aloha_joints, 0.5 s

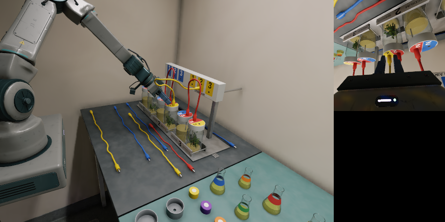R joints -60 40 -52 119 -53 -2 97, 616 98 167, 66 -21 -72, 31 95 1, 21. Torso joints 596. Base. Camera 231 -598 495, 44 79 -43, 89 -46 6
[-1.054, 0.696, -0.905, 2.077, -0.919, -0.040, 1.698, 0.19, 0.596, 0.000, 0.000, 0.000]

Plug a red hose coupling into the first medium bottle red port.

[-0.827, 0.503, -0.567, 2.145, -0.704, 0.066, 1.829, 0.19, 0.595, 0.000, 0.000, 0.000]
